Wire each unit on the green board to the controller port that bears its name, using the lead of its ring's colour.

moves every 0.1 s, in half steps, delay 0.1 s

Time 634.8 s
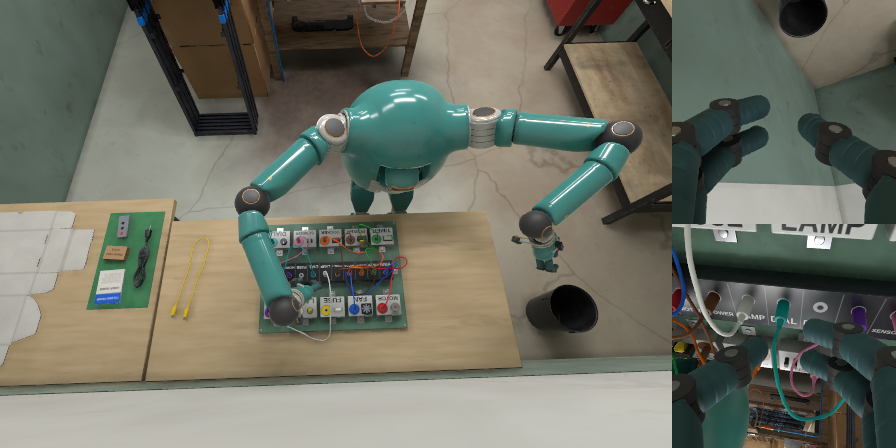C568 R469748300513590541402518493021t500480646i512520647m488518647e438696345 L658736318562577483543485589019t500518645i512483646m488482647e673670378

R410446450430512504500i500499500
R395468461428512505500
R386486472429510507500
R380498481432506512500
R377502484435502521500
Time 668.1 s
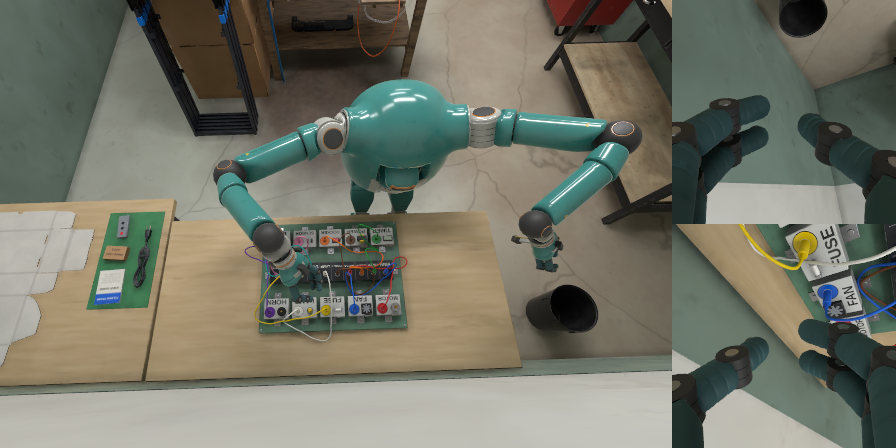C568 R477724292538585463541521589019t500481646i512518647m488518646e417704371 L658736318562576483543485589019t500518645i512483646m488482647e673670378

R498492501
R500500500
hold
R498500501t500496500i500504500m500504500
R480494504500506500500t500488500i500512500m500512500
R458486507500516500500t500480500i500520500m500520500
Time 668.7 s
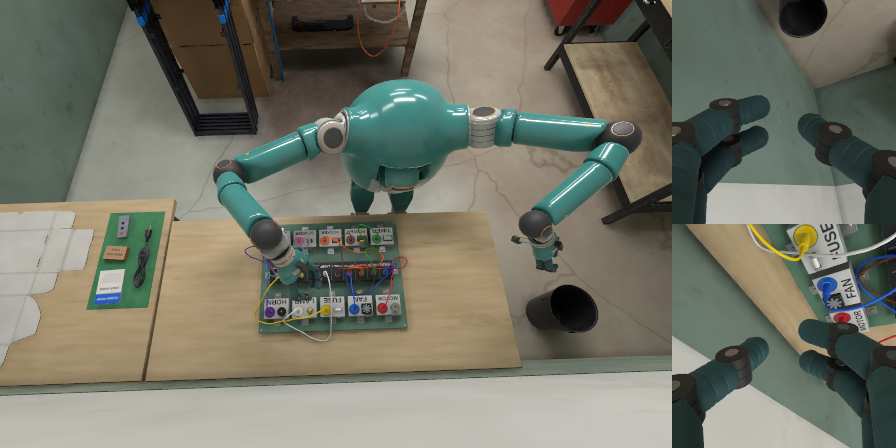C568 R477721292538585463541521589020t500481646i512518647m488518646e417703370 L658736318562577483543485589019t500518645i512483646m488482647e673670378

R433476514500524500500
R415472517500528500500
R413476516502528499500
R421482516502526499500e495428569
R427484514500524500500
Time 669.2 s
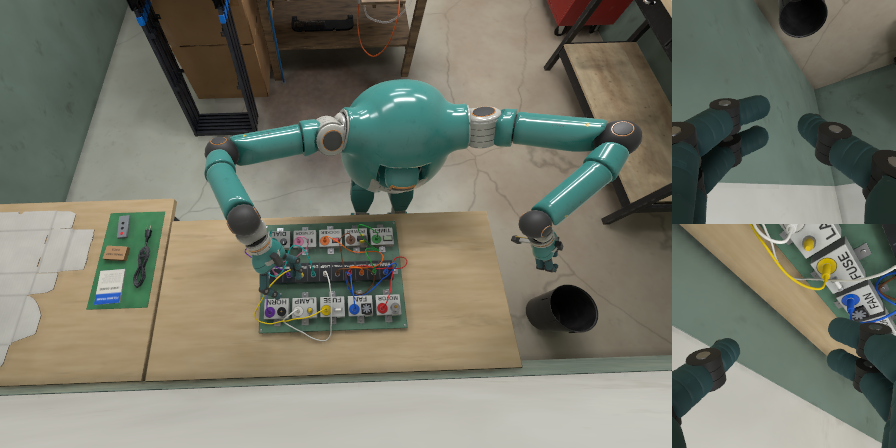C568 R458715295529585456559520578059t500461646i512537647m488537646e412692384 L658736318562577483543485589019t500518645i512483646m488482647e673670378

R421488516501524502500e529378577
R409494517501526502500e535398562
R394498518498530501500
R384504519500530500500
R380506520500532500500
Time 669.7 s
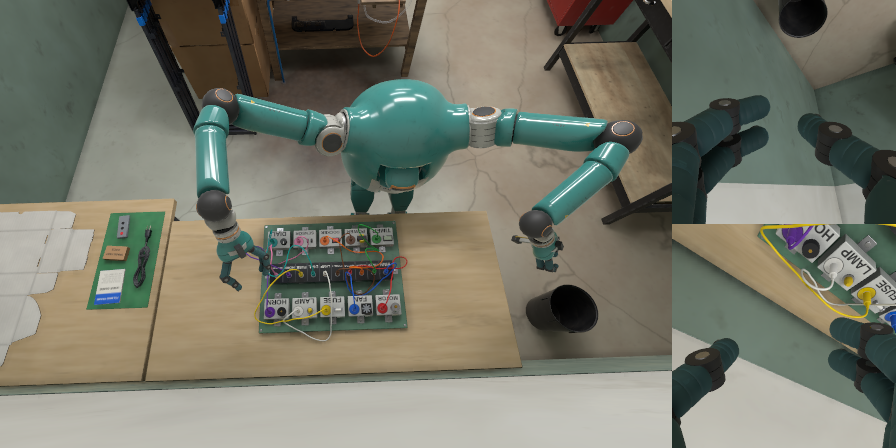C568 R434713299517585450577520561060t500461646i512538647m488538646e419666403 L658736318562577483543485589019t500518645i512483646m488482647e673670378

R380506520500532500500
R385506521501532502500
R391506519501530502500
R404506517501526502500
R428504513500520500500
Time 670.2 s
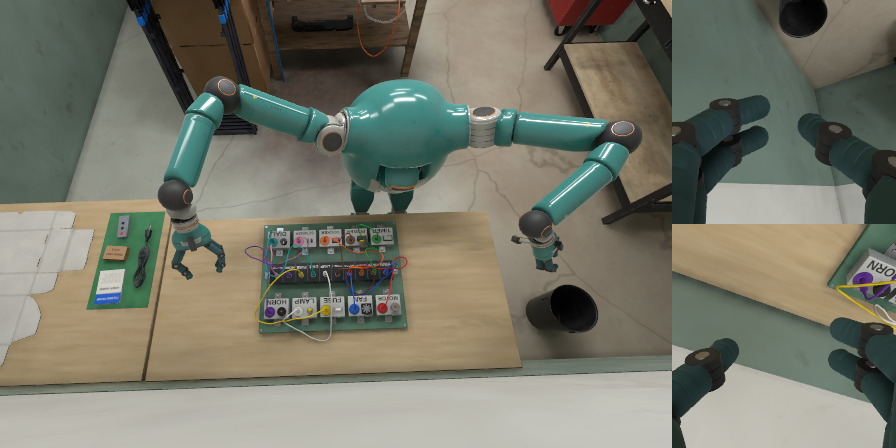C568 R401714304502585447591520535060t500461646i512538647m488538646e420664407 L658736318562577483543485589019t500518645i512483646m488482647e673670378

R452502507500514500500e502500493
R478502503
hold
hold
hold
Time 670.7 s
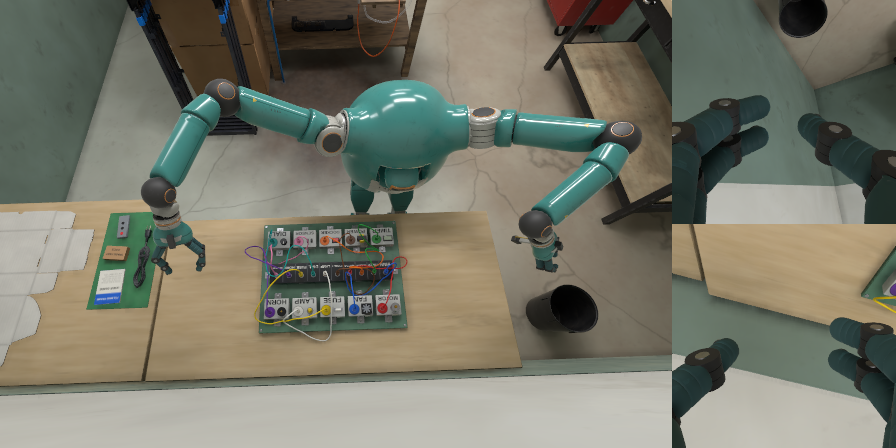C568 R390715306496585447595520526060t500461646i512538647m488538646e420664406 L658736318562577483543485589019t500518645i512483646m488482647e673670378

hold
hold
hold
hold
hold
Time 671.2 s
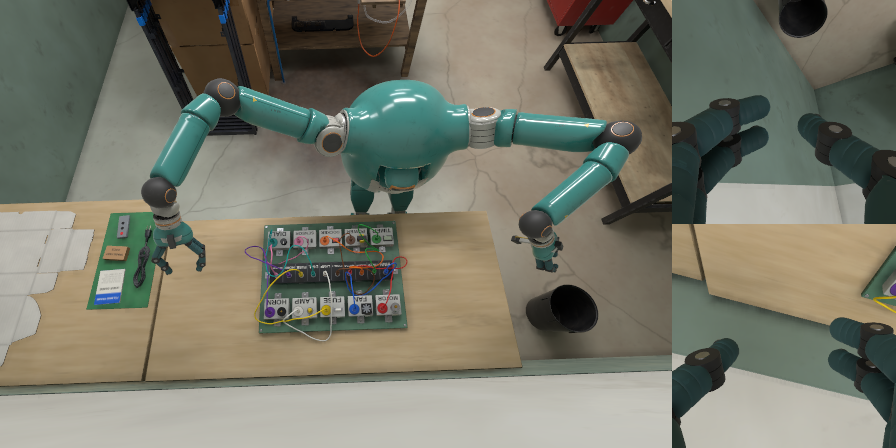C568 R390714306496585447595520526060t500461646i512538647m488538646e420664406 L658736318562577483543485589019t500518645i512483646m488482647e673670378

hold
hold
hold
hold
hold
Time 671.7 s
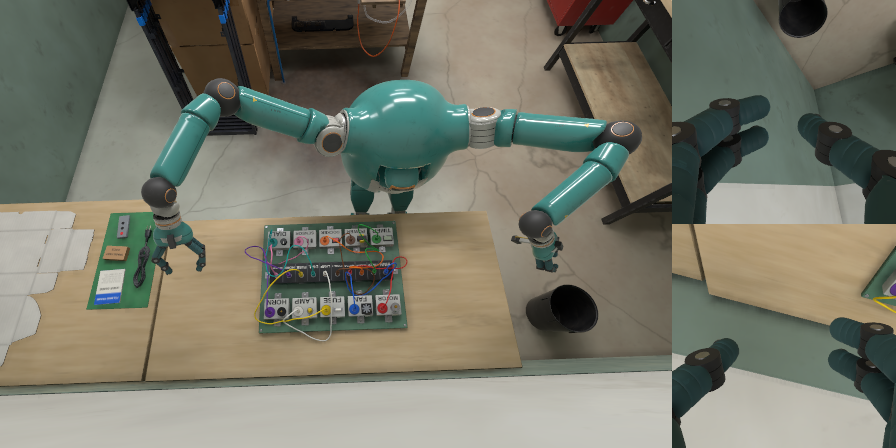C568 R390714306496585447595520526060t500461646i512538647m488538646e420664406 L658736318562577483543485589019t500518645i512483646m488482647e673670378

done
